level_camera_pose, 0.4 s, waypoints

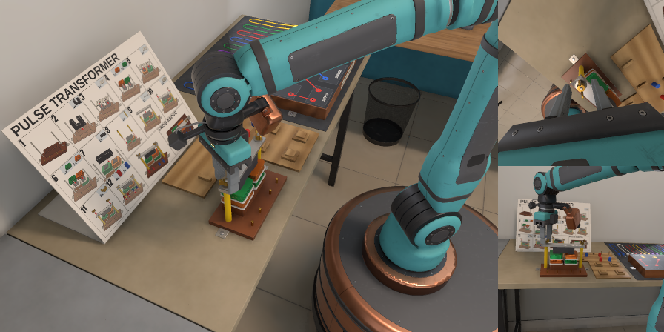R -48 592 557, 0 100 0, -57 0 82, 38. Camera 726, 0 70 71, 100 0 0
R488648389500600500443500582038

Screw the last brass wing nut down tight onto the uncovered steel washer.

R495648389500600500430500571038
